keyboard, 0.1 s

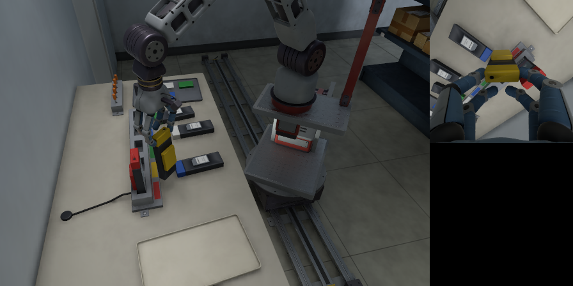R -159 534 649, -3 100 2, -54 0 -84, 53, tips 18 -33 147, 18 36 147, -18 15 144, -18 -14 144. Base. Camera 744, 0 66 75, 100 0 0

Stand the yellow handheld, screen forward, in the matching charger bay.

> a1 r1 w5 e8 x15 index 0 2 1 middle 0 1 0 ring 0 -1 0
